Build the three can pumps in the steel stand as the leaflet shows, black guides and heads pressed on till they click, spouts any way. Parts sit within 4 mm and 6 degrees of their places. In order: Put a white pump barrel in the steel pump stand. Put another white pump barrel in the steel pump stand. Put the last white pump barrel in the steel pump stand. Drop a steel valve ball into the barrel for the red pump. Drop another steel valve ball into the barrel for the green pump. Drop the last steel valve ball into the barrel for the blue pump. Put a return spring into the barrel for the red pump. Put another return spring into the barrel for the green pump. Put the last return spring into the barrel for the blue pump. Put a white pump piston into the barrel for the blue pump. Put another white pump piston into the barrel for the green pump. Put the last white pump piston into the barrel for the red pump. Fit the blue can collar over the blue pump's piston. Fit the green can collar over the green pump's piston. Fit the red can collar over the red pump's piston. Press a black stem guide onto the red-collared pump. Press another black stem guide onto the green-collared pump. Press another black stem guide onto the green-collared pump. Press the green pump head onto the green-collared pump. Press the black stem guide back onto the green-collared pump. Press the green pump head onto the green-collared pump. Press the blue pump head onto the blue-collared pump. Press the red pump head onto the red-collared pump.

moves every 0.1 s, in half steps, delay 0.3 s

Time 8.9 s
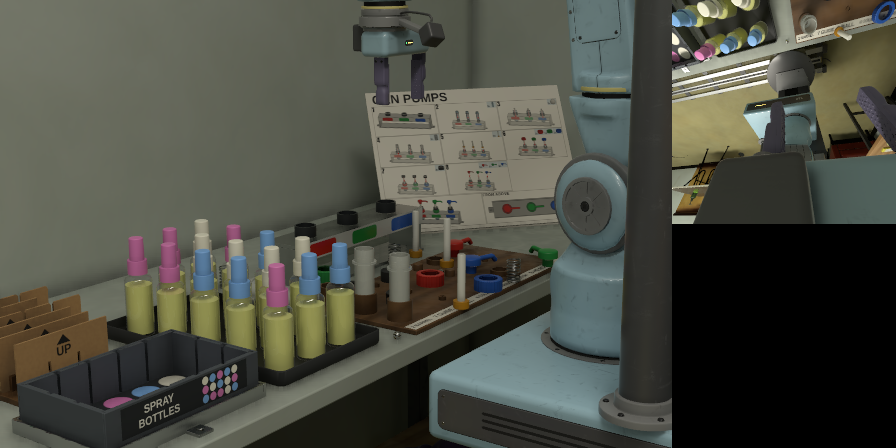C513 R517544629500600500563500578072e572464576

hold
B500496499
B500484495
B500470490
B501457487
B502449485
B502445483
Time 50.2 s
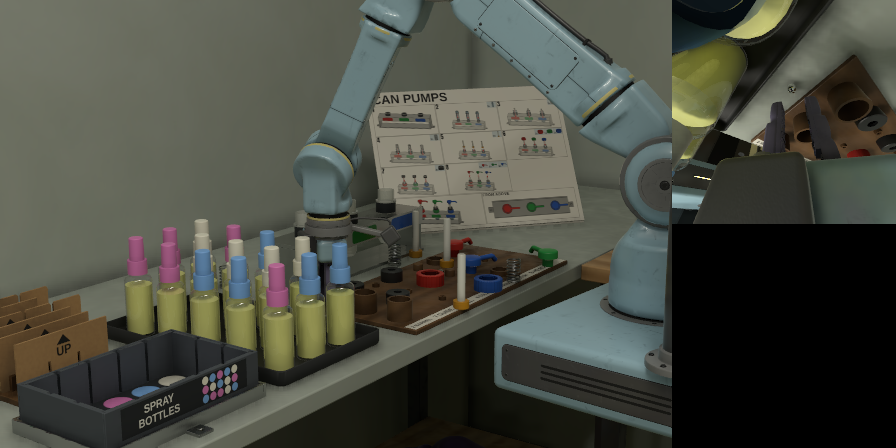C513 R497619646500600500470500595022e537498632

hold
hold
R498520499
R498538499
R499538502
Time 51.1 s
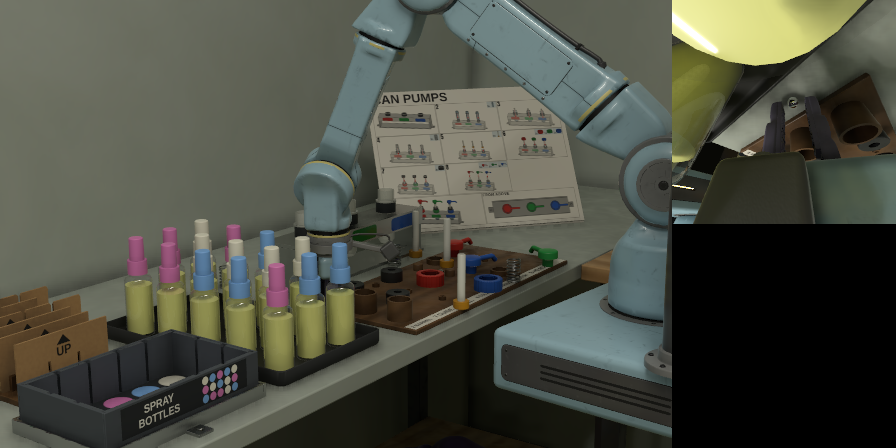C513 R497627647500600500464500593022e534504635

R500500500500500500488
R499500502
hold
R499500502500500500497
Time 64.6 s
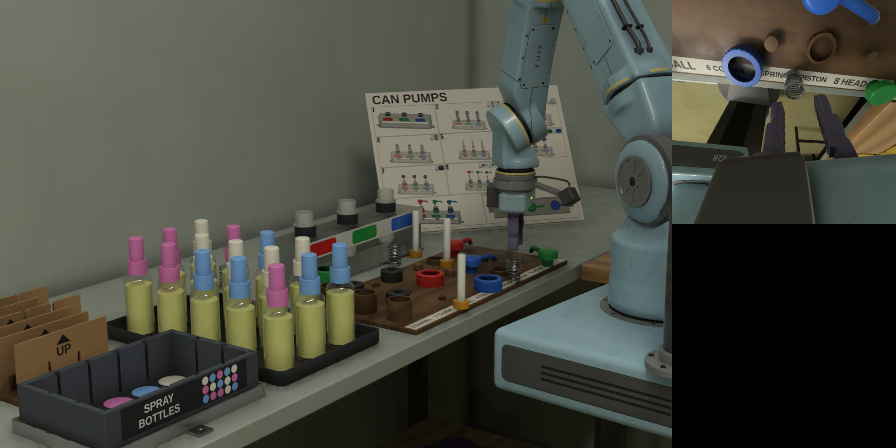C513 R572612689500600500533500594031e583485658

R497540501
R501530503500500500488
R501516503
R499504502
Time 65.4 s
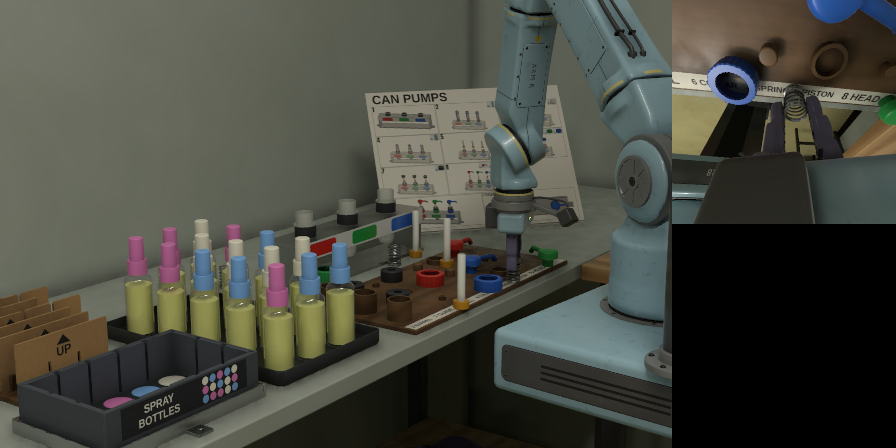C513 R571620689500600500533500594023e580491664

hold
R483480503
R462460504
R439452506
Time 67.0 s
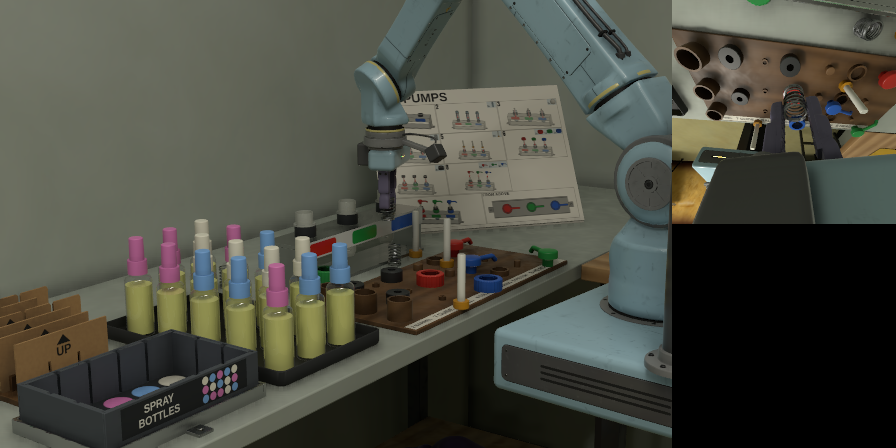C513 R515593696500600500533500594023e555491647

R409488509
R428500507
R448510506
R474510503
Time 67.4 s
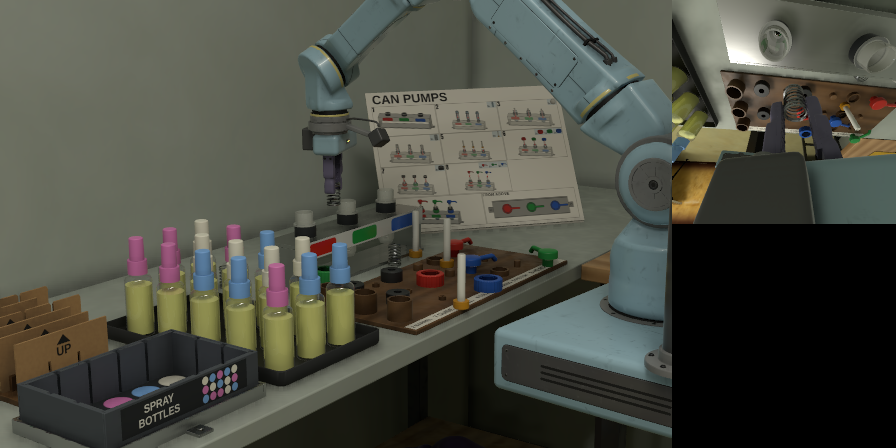C513 R494588698501600500533500594023e545500647

hold
hold
hold
R500500500
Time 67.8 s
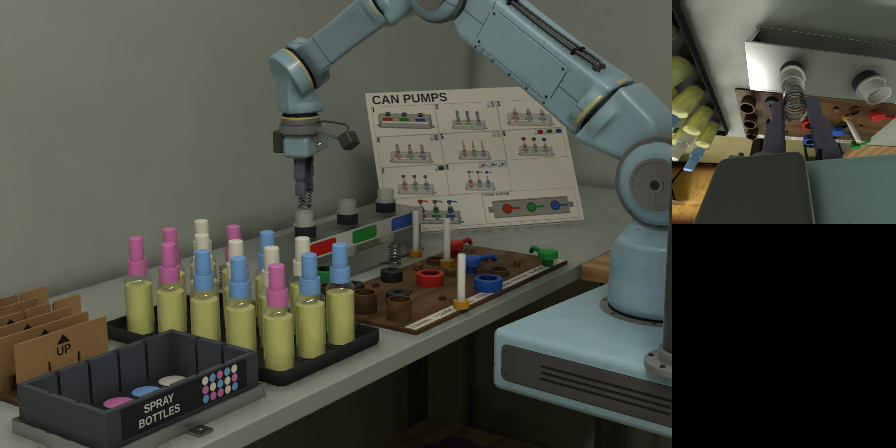C513 R487590699500600500533500594023e541505649

R500502500
R497510501499500497500
R497520501498500495500
R498524499
R500524500
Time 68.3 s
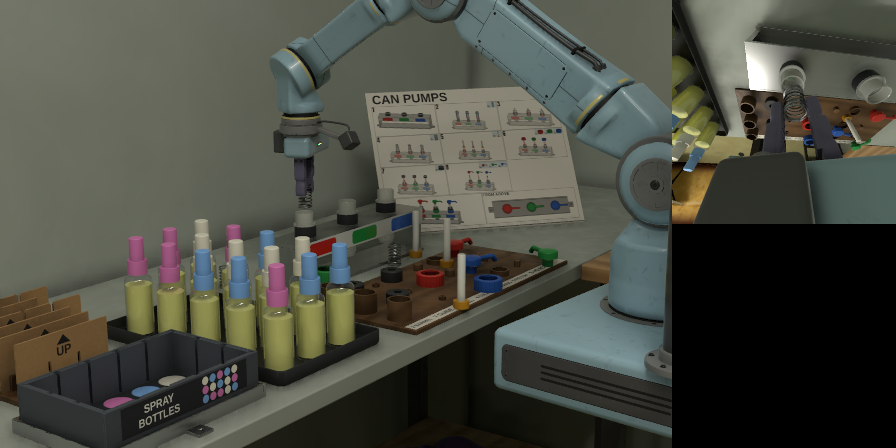C513 R487591699501600500533500594023e541506649

R500524500
R500520500
hold
hold
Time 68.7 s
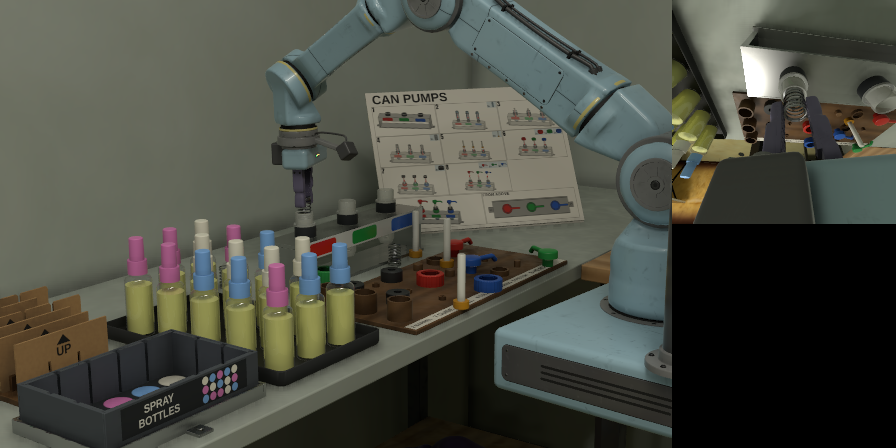C513 R486596699503600499533500594023e539509650

hold
hold
R500500500500500500510
R500500500500500500507
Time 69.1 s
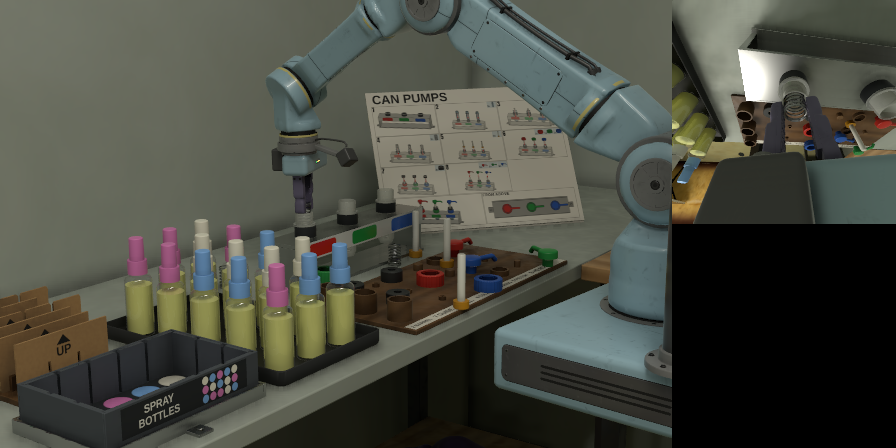C513 R486597699503600499533500594023e539509650

hold
hold
hold
hold
hold
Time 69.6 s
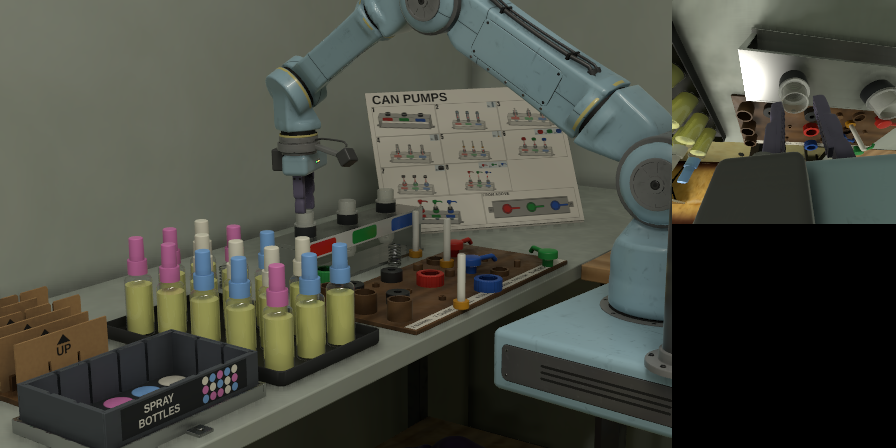C513 R486597699503600499533500594030e539509650

R475490497501502503500
R446484491504506506500
R420504485505510509500
R410532483505512512500
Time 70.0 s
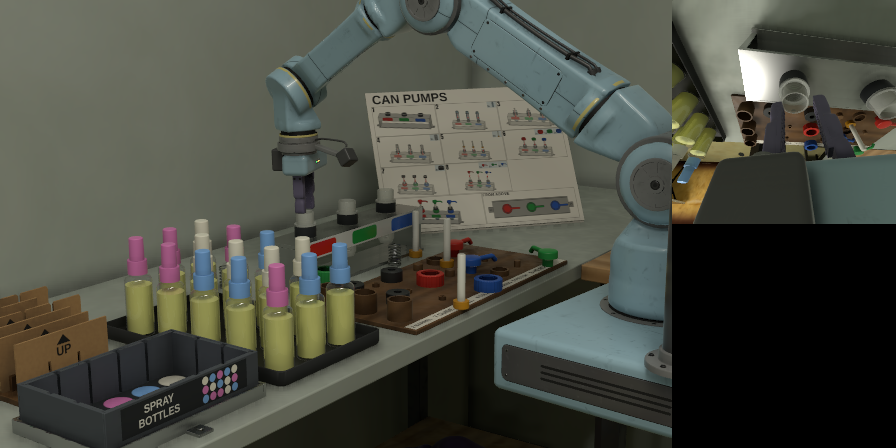C513 R486597699502600499533500594030e538510650

R409556482505514512500
R416564481505514513500
R428564483505512513500
R444560486504510511500
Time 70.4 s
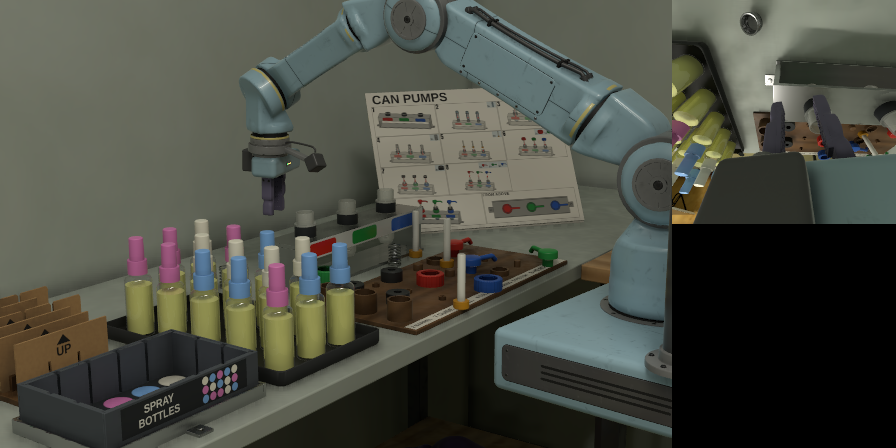C513 R468600696495600503541499591030e529521648

R469536491
R491512500
hold
R500500500
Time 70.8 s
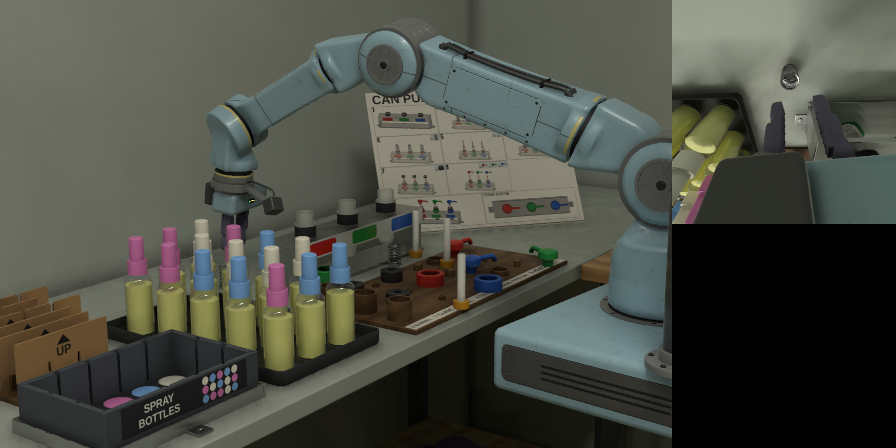C513 R454613693488599506548500588030e522533647

R500502500
R498520504
R496538505
R496540505
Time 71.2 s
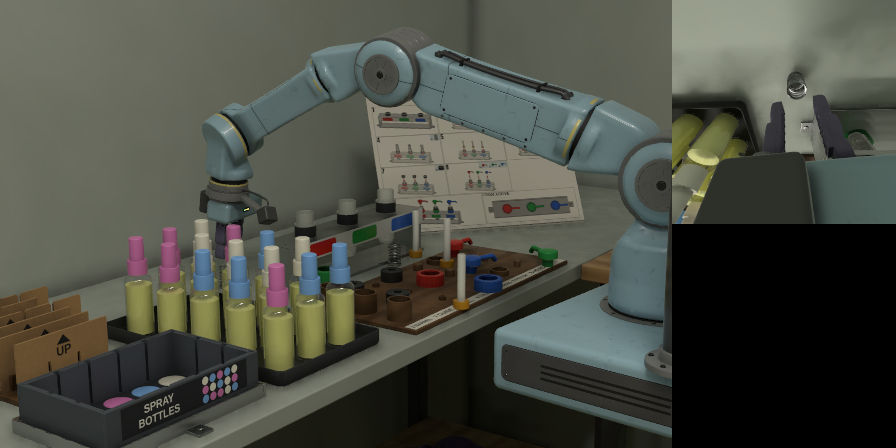C513 R454614693488599507548500588030e522533647

R499530506502500501489
R500516504
R501506503
hold
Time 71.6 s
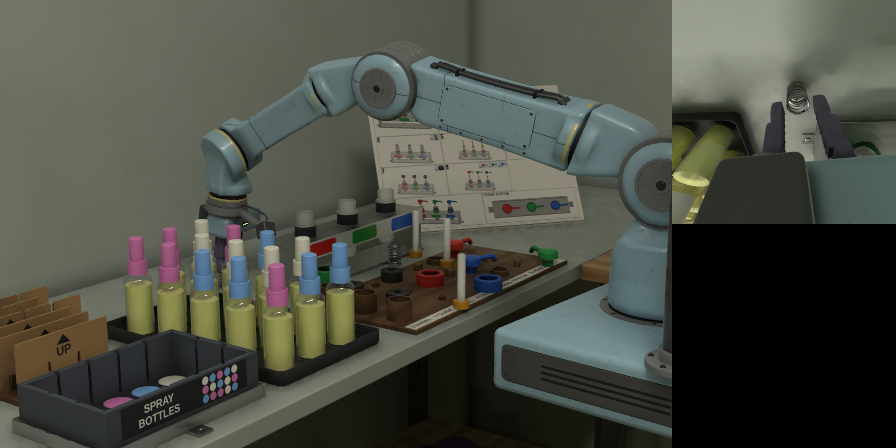C513 R453621694488599507548500588028e521539648

hold
R513478511498500499494
R528454520
R544438533
R556434541
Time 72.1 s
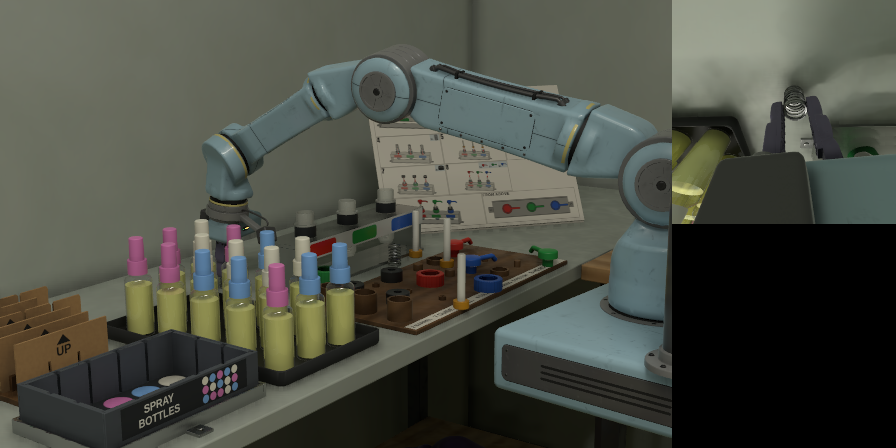C513 R454620695488599507548500588023e522538649

R567432546500500500500
R571434546
R574440545
R580444546
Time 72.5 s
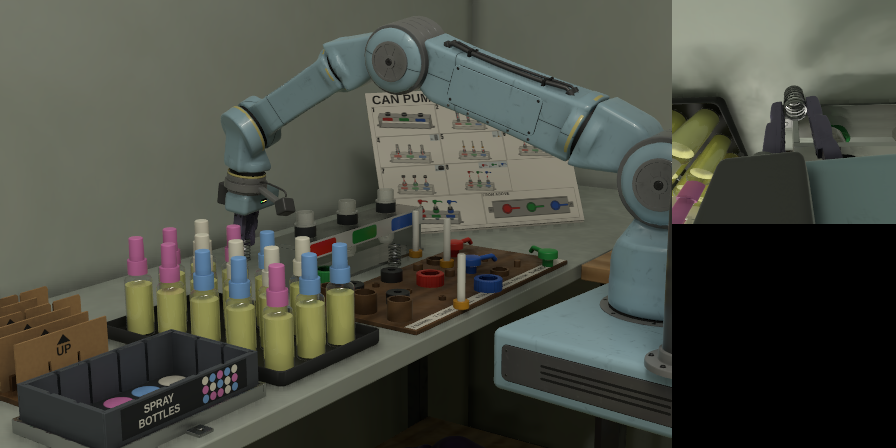C513 R464608702488599507548500588023e530523652

R584448546
R585456544
R586466542
R582476538
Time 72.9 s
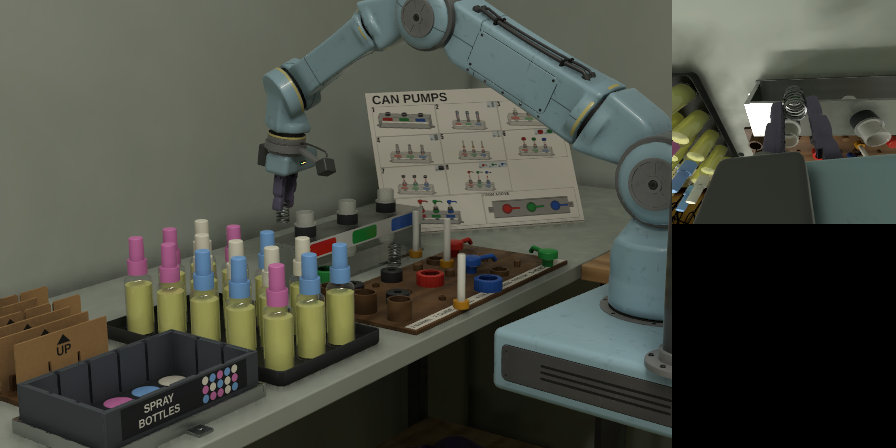C513 R481595712487599507548500588023e542510656

R564496529e530480508
R546510520
R523510511
R507502504
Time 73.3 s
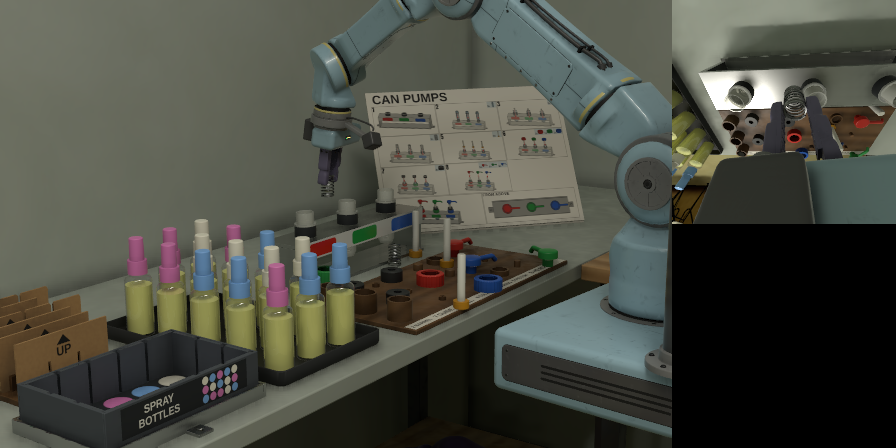C513 R500588720487599507548500588023e552503659

hold
hold
R500508500502502501500
R498516499
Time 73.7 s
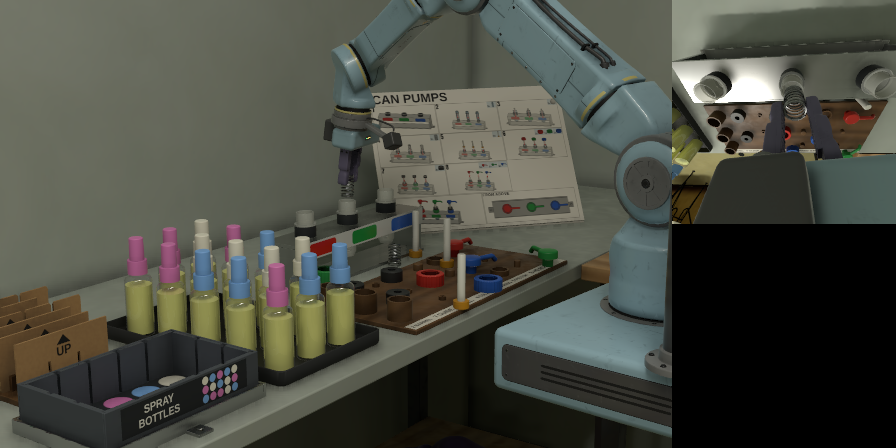C513 R504590722488599507548500588023e553503659

R499520497
R500522500
R500524500
R500524500
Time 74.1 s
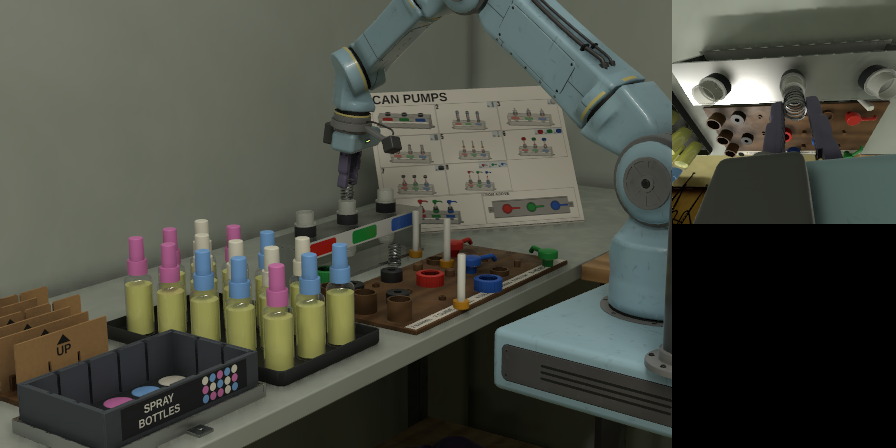C513 R504592722487599507549500587023e553503660

hold
R500502500
hold
R500500500
